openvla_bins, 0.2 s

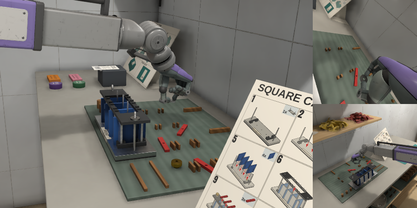R 46 -3 1013, -4 95 31, 70 -20 69, 1, tips 18 31 104, 19 63 105, 7 32 73, -8 28 67, -16 31 59. Base. Camera 1229, 4 -95 -32

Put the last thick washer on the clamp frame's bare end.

97 112 141 129 109 121 0 128 128 128 128 128 128 128 128 128 128 128 128 128 128 128 128 128 128
